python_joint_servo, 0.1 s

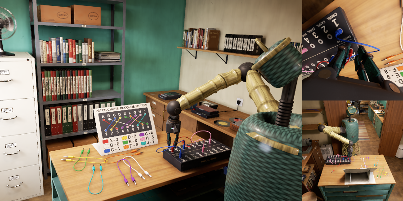R joints 129 41 45 119 -78 -68 124, 652 -211 947, 6 -13 -99, 86 51 -1, 24. Torso joints 599. Camera -149 907 1575, 64 -72 -26, -74 -67 5
arm.servo_j([2.258, 0.722, 0.779, 2.081, -1.364, -1.184, 2.161])
arm.gripper.move(0.024)
torso.move(0.599)

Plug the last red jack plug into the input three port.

arm.servo_j([2.298, 0.788, 0.820, 2.058, -1.280, -1.238, 1.923])
